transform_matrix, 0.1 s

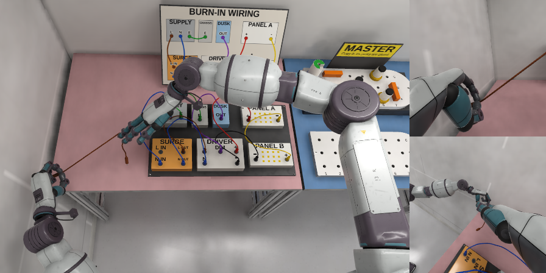R 655 149 244, -28 -2 -96, 4 100 -3, 35, tips 72 128 91, 38 177 120, 6 190 125. L 666 524 96, 59 -28 -75, -79 -39 -48, 0, tips 26 -49 134, 29 -67 137, 9 -56 78. Base. Camera 216 198 1201, 38 -18 -91, -28 -96 7
right matrix: -0.959 0.045 -0.280 0.655 0.052 0.998 -0.019 0.149 0.279 -0.033 -0.960 0.244; gripper: 0.035; thumb: 0.072 0.128 0.091; index: 0.038 0.177 0.120; middle: 0.006 0.190 0.125
left matrix: 0.159 -0.789 0.593 0.666 -0.878 -0.388 -0.281 0.524 0.452 -0.476 -0.754 0.096; gripper: 0.000; thumb: 0.026 -0.049 0.134; index: 0.029 -0.067 0.137; middle: 0.009 -0.056 0.078
base: 0.000 0.000 0.000

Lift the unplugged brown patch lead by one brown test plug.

right matrix: -0.961 0.075 -0.266 0.659 0.065 0.997 0.046 0.146 0.269 0.027 -0.963 0.249; middle: 0.005 0.189 0.127
left matrix: 0.162 -0.790 0.592 0.665 -0.878 -0.389 -0.280 0.529 0.451 -0.474 -0.756 0.092; gripper: 0.001; thumb: 0.027 -0.064 0.125; index: 0.030 -0.052 0.127
